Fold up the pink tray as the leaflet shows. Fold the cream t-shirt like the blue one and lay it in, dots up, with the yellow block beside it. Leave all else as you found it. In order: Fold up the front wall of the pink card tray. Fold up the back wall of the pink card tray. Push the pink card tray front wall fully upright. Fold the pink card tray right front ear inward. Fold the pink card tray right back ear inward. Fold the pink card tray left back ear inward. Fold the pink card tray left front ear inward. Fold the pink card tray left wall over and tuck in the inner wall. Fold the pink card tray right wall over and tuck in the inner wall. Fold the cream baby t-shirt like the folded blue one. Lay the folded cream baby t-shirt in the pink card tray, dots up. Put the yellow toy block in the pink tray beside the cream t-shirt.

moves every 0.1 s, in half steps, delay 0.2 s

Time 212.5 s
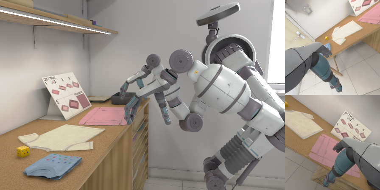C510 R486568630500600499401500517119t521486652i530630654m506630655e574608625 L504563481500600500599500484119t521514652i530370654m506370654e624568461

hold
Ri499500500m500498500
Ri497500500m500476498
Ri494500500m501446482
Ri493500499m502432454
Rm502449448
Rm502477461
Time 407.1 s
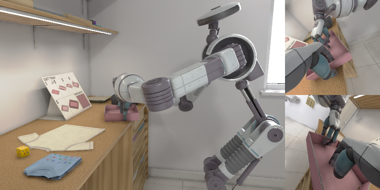C510 R467599663484595474450470419000t530555600i528550649m508554593e584599735 L471599628500600500512500401030t521466653i530416655m506416655e513541497

Li500503499
Ri501497498 Lt500497500i500502499m500501499
L496506495t500496500
L498504494i500501500m500501500
Ri500496498 L498502491t500496500i500501500m501500500
Ri500494498 L498502491t500497500i500501500
Ri501491496 L498500491t500497500m500501499
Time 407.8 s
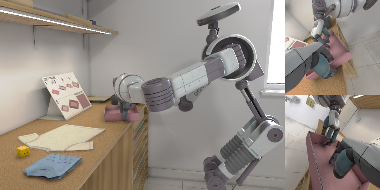C510 R467599663484595474450470419000t530555600i528551649m508554593e584599735 L471599627500600500511500401028t521463653i529414655m505414655e513542497

Lt500497500m500502499
Lt500497500m500502499
R498528501i501492496 Lt500497500m500502499
Ri501493497
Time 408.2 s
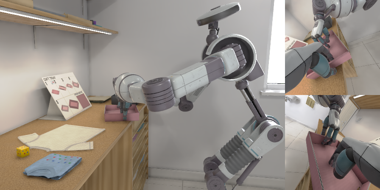C510 R467599663484595474450470419000t529554600i528550649m508554593e584599735 L471599626500600500511500401027t521458653i530411656m506411655e514541496

Lt500498500m500502499
Ri501494497 Lt500498500
Lt500498500m500501499
Ri501495497 Lt500502500
Ri501496498 Lt501494498i500510498m500504499
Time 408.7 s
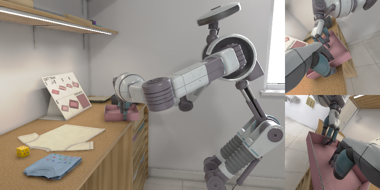C510 R467599663484595474450470419000t529552601i528550650m508554593e584599735 L471599626500600500511500401025t522456653i529411656m506411655e514541496

Ri500498499 Lt502482493i500518495m500509498
Ri500499500 Lt503471487i500526492m501513496
Lt503475488i500526492
Ri500499500
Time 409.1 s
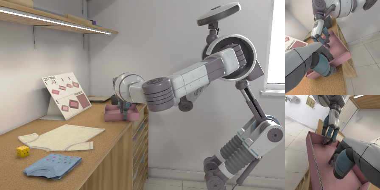C510 R467599663484595474450470419000t529554600i528550649m508554593e584599735 L471599626500600500511500401018t522451651i530412655m506411654e514541496

Ri500498499 Lt503477490
Ri500499499
Ri500500499
Ri498504501 Lm500510497
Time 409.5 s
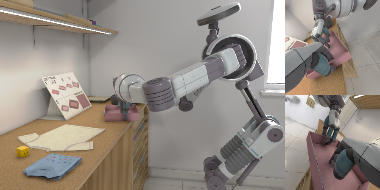C510 R467599663485595474450470419000t529553600i527551650m508554593e584599735 L471599626500600500512500401015t523448650i530414655m506413654e514541496

Ri498505502
hold
hold
hold
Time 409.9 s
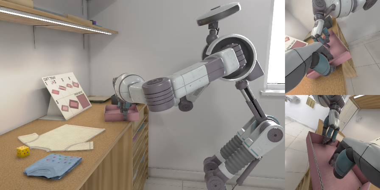C510 R467599663485595474450470419000t530555600i528550649m508554593e584599735 L471599626500600500512500401012t523447650i530416654m506415653e514541496

Lt503477489i499522493m500508497
Ri498503501
hold
hold
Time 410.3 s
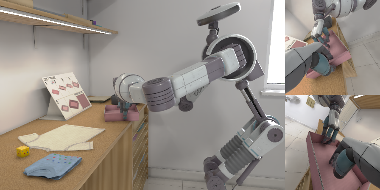C510 R467599663485595474450470419000t530555600i527551649m508554593e584599735 L471599626500600500512500401009t523447650i530418654m506417653e514541496

Ri499503501
Ri499502501 Lm500505499
hold
Lt503479490i500519494
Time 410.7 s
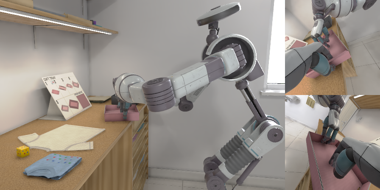C510 R467600663484595474450470419000t530555600i528550649m508554593e584599735 L471599626500600500512500401004t523445649i529421654m506420652e514541495

Ri499501501 Lt503478490m500505499
Ri499500500
hold
Lt503477489i500520493m500506498
L497502503499500498500
Ri500499500 L495506504493500498500e489490509
L497510505489500499500
L497514505489500499500
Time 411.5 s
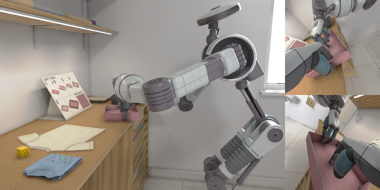C510 R467600663484595474450470419000t530555600i528550649m508554593e584599735 L471599626500600498512498401004t523445650i530421654m505420653e513540496

Ri500498499 L497518503490500498500
L497520503
L497522503
hold
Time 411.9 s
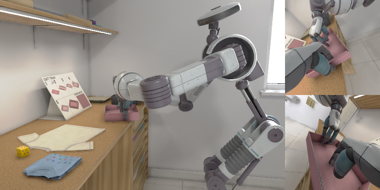C510 R467599663484595474450470419000t530555600i528550649m508554593e584599735 L471599626500600493512493401004t523445650i530422654m505421653e511539499

Li499520493m501506498
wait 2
L497520503t502477490i499519493
L497516503t502480491i500517494m500505498
Lt502481492i500516495m500504499
Lt502482493i500515495
Lt501483493i499514495m500503499
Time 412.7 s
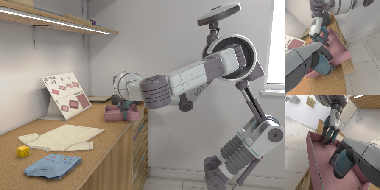C510 R467599663484595474450470419000t530555600i528550649m508554593e584599735 L471599626501600493512493401004t523446650i530422654m506421652e511539499

Lt501484493
Ri500497499 Li499513496
Li500512496
Lt502484494m500502500
hold
Ri500498499
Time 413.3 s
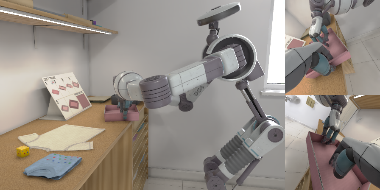C510 R467599663484595474450470419000t529554600i528550649m508554593e584599735 L471599626501600493512493401004t522447650i530423654m506422652e511539499

hold
hold
Ri500499499
hold
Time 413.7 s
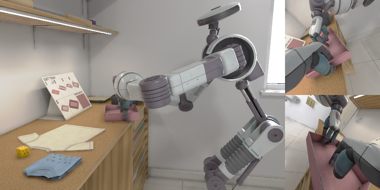C510 R467599663484595474450470419000t529554600i528550649m508554593e584599735 L471599626500600493512493401004t523447651i530423654m506421653e511539499

hold
Ri500499500
hold
R500524503
R498512501i500499499
R496494501
